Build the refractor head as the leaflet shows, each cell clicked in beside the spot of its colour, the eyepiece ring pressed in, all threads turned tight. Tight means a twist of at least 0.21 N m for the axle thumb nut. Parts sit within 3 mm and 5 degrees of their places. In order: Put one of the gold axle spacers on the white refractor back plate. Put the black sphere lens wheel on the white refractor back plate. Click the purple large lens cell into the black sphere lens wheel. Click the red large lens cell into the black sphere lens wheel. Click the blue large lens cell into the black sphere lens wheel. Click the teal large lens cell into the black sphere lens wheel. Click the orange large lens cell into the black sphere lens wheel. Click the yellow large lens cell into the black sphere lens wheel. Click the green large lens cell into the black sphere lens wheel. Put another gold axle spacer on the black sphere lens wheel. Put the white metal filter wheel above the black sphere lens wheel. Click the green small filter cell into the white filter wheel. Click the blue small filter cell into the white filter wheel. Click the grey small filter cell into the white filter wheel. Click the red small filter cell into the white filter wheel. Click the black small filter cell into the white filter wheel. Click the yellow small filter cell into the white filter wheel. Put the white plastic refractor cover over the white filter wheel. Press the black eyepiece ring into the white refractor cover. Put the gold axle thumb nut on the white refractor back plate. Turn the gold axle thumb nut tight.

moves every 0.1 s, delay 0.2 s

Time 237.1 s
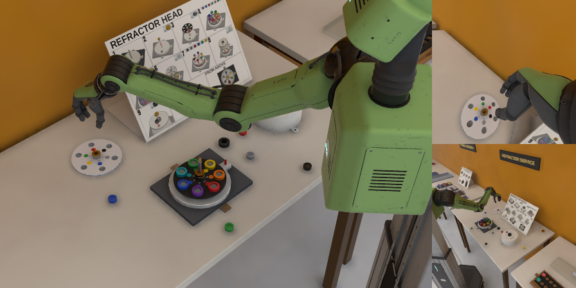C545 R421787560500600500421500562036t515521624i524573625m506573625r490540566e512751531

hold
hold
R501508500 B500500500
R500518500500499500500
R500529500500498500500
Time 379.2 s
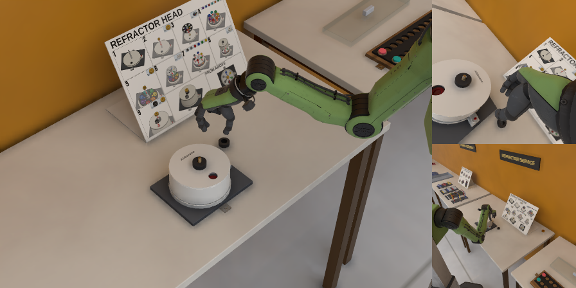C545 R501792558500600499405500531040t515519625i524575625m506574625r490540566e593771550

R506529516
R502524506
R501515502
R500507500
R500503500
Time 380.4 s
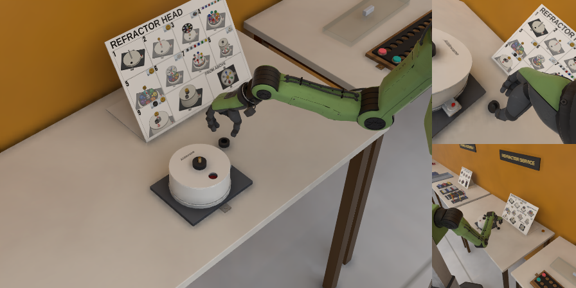C545 R507808574500600500412500548040t515519625i524575625m506574625r490540566e601772557

R500521499500498500500
R500518499
R501514500500499500500
R501509500
R500504500
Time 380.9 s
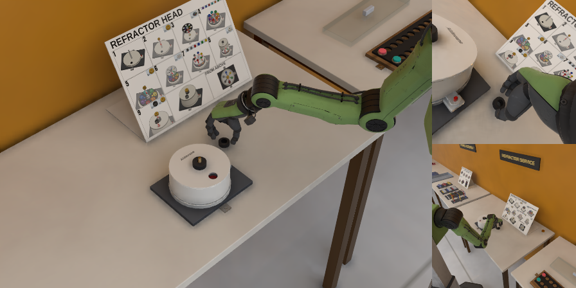C545 R507815574500600500411500545040t515519625i524575625m506574625r490540566e602773556

hold
hold
hold
Rt500506499i500496500m500496500
Rt500506499
Rt500505500i500496500m500496500
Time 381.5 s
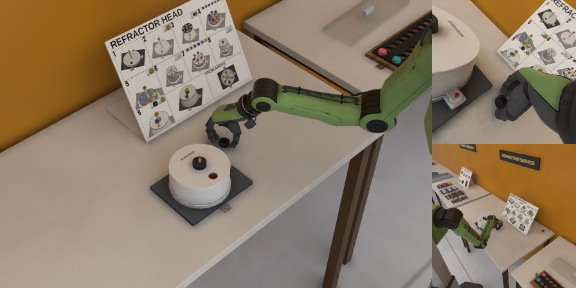C545 R507818574500600500411500545040t515519625i524574625m506574625r490540566e603773555

Rt500503500i500496500m500496500
Rm500496500
Rt500503500i500496500m500496500
Rt500499500i500496500m501500500
Ri500496500
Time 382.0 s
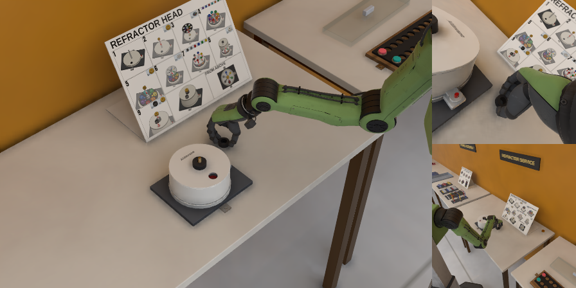C545 R507818574500600500411500545028t515525624i524568625m506568625r490540566e603773555

Rt500505499i499500500m500498499
Rt501514497i499497499m499494498r500500498
Rt501513497r500500497
Rt501512497i499495498m500494498r500500497
R500495500t501512497i499494498m500493498r500500497
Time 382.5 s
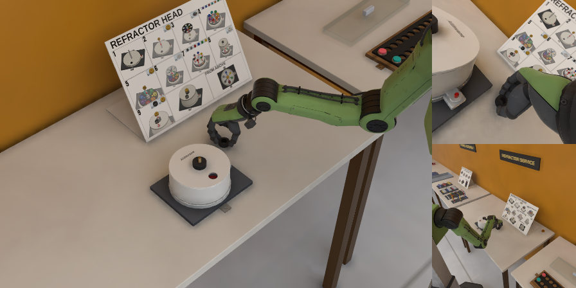C545 R507818574500600500411500545025t515527624i524567625m506567625r490540565e603773555

R500487500t501513497i499493498m500492498r500500497
R500476500500502500500r500500497
R500467499500503500500r500500497
R499460497t501514496r500501497
R499457493t501516496m500492497
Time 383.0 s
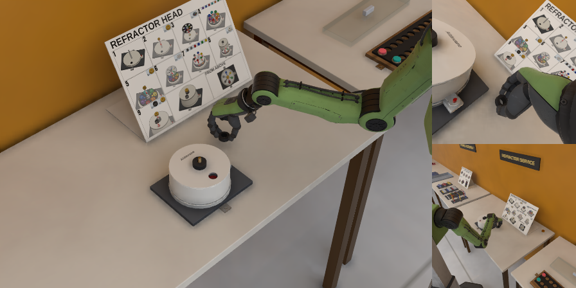C545 R507810574500600500411500547024t515527624i523566625m506566625r490540560e602773556

R498461485500497500500t501518495i499492498m500491496r500501498
R496469474500492500500r500501498
R494479467500489499500t501518495r500501499
R494490465500487499500r500502499
R494496470500489500500
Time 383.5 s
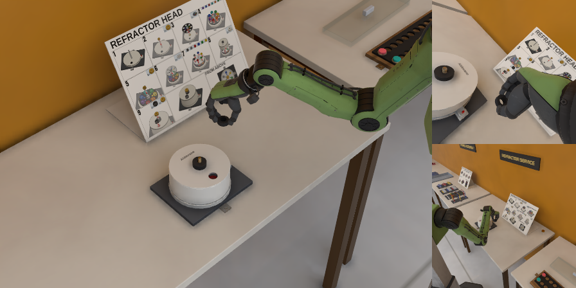C545 R506791566499600500409499540024t515527624i524566625m506566625r490542556e597772555

R496499479500492500500
R498500488500495500500
R499501494
R500501498499500500500
hold
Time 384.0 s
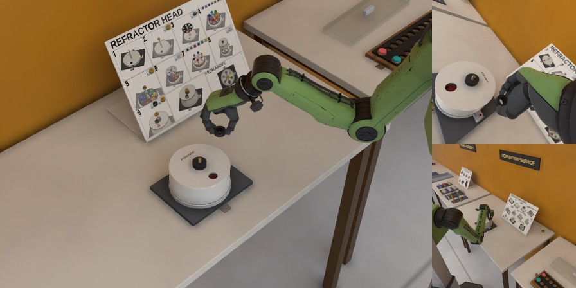C545 R504789554500600500403500526024t515527624i524566625m506566625r490543556e594772546

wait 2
B500500501
B499500509
B497500522
B497500528
R500499499 B498500521
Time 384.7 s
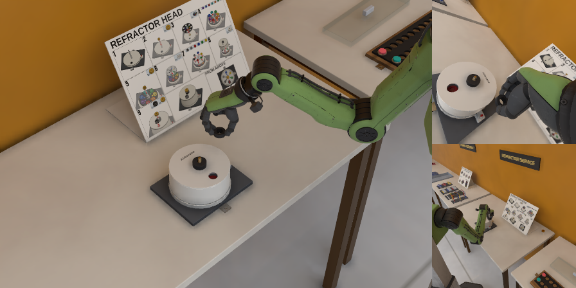C545 R504789553500600500403500526024t515527624i524566625m506566625r490543556e593772545

hold
hold
R500500501500500500500
hold
hold
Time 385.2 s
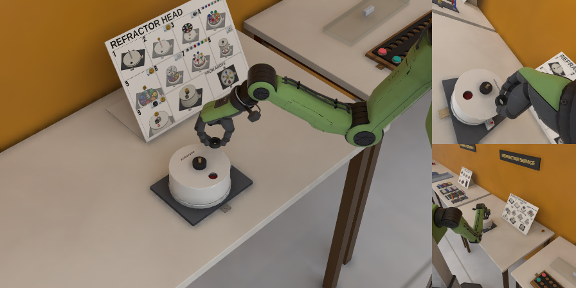C545 R501789544500600500402500519024t515527624i524566625m506566625r490543556e591772542

hold
R500496495500498500500
R499493489500496500500
R498494480500492500500
R497497472500490500500
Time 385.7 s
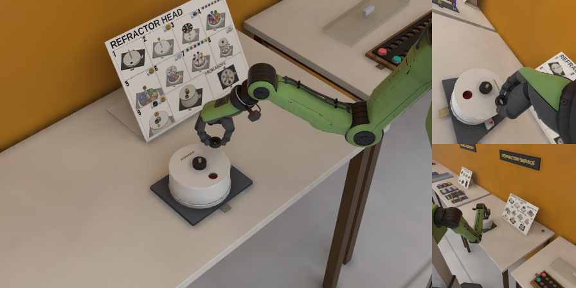C545 R501788544500600500402500519024t515527624i524566625m506566625r490543556e591772542

R497500468500488500500
R497503468500488500500
R498508474500490500500
R499512482500493500500
R500511491
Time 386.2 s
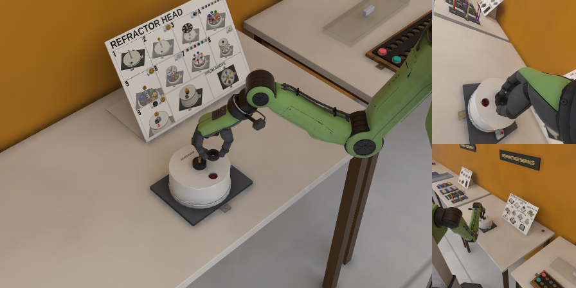C545 R500787530500600500400500500024t515527624i524566625m506566625r490543556e589772532

R500506497
R500503499
hold
hold
R500500500
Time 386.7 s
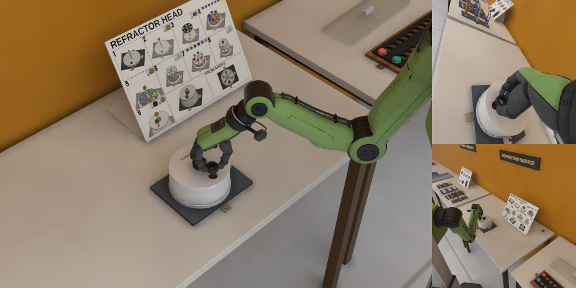C545 R499792525500600500400500493024t515527624i524566625m506566625r490543556e590772528

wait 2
R501506499
R502510499500499501500
R502510499t500518495
R501507499
R500505500500500500500
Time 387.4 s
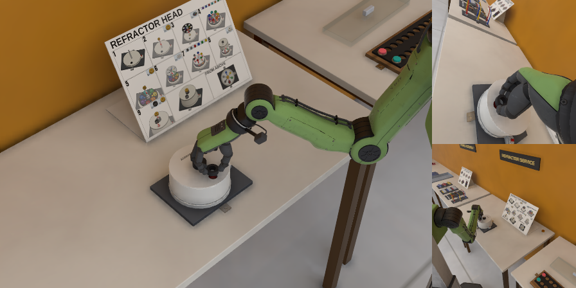C545 R500794525499600500400499493024t515527624i524566625m506566625r490543556e591773528

R500504500
R500503500
R500502500
hold
hold
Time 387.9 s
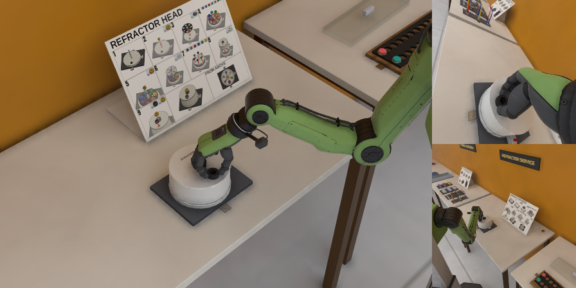C545 R500797524499600500400499493024t514527624i524566625m506566625r490543556e593773528

hold
Rt501514497i499494499m500493498
R500500500499501499500t500505499i500498499m500497499
Rt500499500i500501500m500501500
R499499500t500498500i500502500m500502500
R500497500t500497500i500503500m500503500
R500495500i500503500m500503500
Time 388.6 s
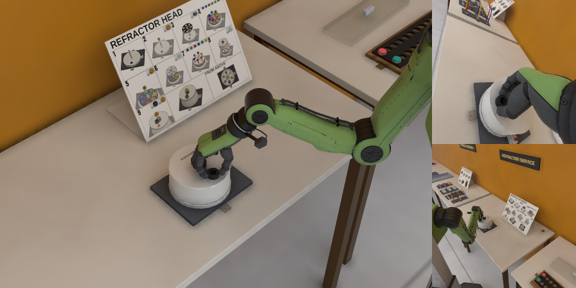C545 R500797524500600500400500494026t514526624i524567625m506567625r490543556e592773528

R500493501
R499493501t501498500r500498504
R499496501i500501500m500501500r500497506
R500498500r500498507
Rr500499506
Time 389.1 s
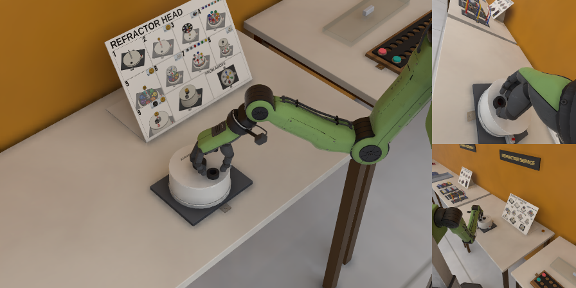C545 R500794525500600500400500494033t514523624i524570625m506571625r490542558e591773528

Ri500501500
Rt501504500i500497500m500496500r500500503
Rt501512500i500489500m500489500
Rm500488500
Rt500501500i499500500m500499500
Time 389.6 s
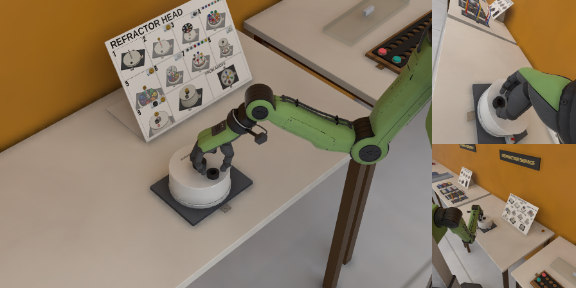C545 R500794525500600500400500494030t515524624i524569625m506569625r490540566e591773528

Rt500506499i499498500m500497499r500500499
Rt500499500i500500501m500499500r500499500
Rt500506498i500495499m500495499r500500499
Rt501511497i499493498m500493498r500500497
Rt500501500i500498500m499500500r500500501
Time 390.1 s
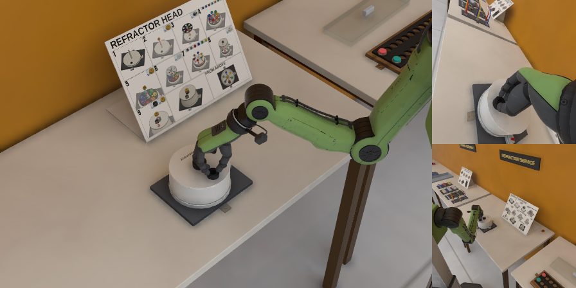C545 R500794525500600500400500494013t515533624i523562626m506561625r490540566e591773528

Rt500503500i500498500m500499500r500500499
Rt499495502i501501501m500502502r500500502
Rt500501500i500499500m500499500r500500501
R500501500t500496501i500501500m500501500
R500502500t500498501i500501500m500501500
R500504500
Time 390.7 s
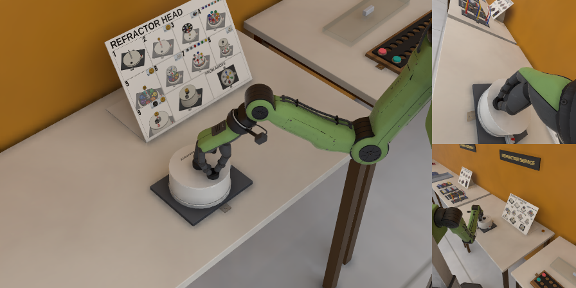C545 R500794525500600500400500494006t515537623i524558625m506558625r490540566e591773528

R500507500
R500511500
R500514501500500499500t500499501
R500517501t500499500i501501501m500501501
R500518501
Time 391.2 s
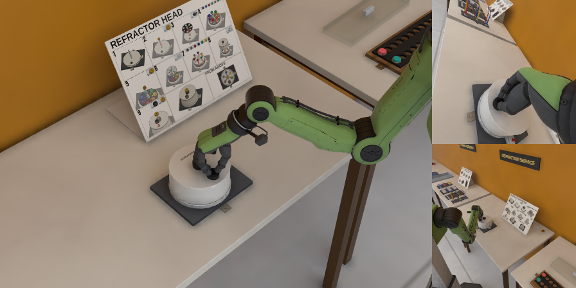C545 R500794525499600500400499494008t515535624i523558625m506558625r490540566e592773528

Rt499498500
Rt499498501i500501500
hold
R501516501t499493501i500507500m500506500
R500509501t499485501i500514500m500513500
R500500501t499482501i500515500m501514500
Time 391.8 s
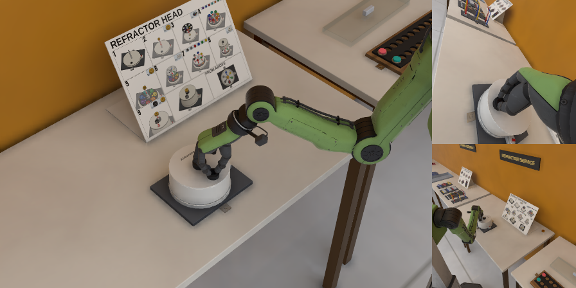C545 R500795525499600500400498494008t515536624i524559625m506559625r490540566e591773528

R500491501t500481502i500511501m501512501
R501484500t500493500i500501500m500502500
R502487500t501503500i500497500m500497500
Rt500506500i500496500
R499500500
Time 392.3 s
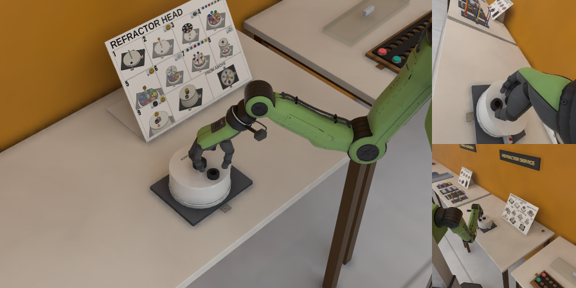C545 R500791525500600500400500494039t515519625i524572625m507573625r490540566e590772528

hold
hold
hold
Rt500499500i500502501m500499500
Rt500492501i499511502m499492496
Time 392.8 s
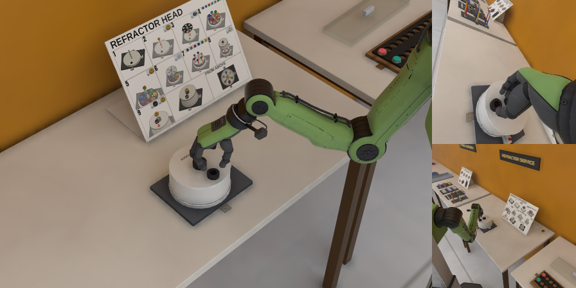C545 R500790525500600500400500494030t515524625i524569625m507570625r490540566e590772528

Rt500479502i496523502m498477477
Rt501471500i496529499m499477462
Rt500473497i495523497m499486462
Ri496514496m501495474
Rt500492498i496505498m501498491
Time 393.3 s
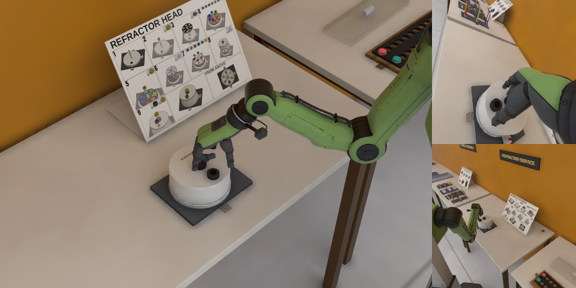C545 R500790525500600500400500494057t515499626i520597627m505545594r490540566e590772528

Rm501500494
hold
R501498503500501500500
R501494508500503500500
R502493516500506500500
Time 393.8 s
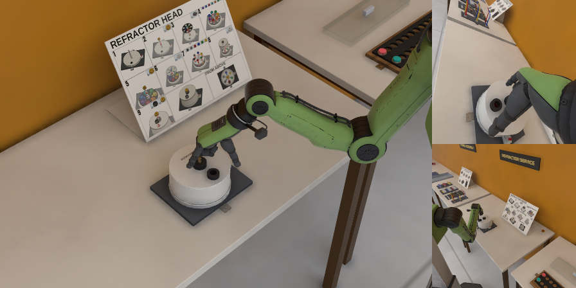C545 R500790525500600500400500494071t515488623i516605624m506544575r490540566e590772528

R503494524500509500500
R505497530500511500500
R505499533500513500500
R505500534500513500500
R505500533500513500500
